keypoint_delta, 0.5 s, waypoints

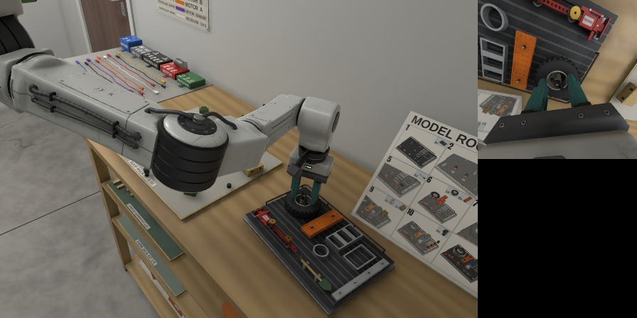R 184 578 622, 0 100 0, -90 0 43, 40. Base. Camera 649, 2 60 80, 100 -3 0

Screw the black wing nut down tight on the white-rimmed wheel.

R500500500473500523530500479 B500500500
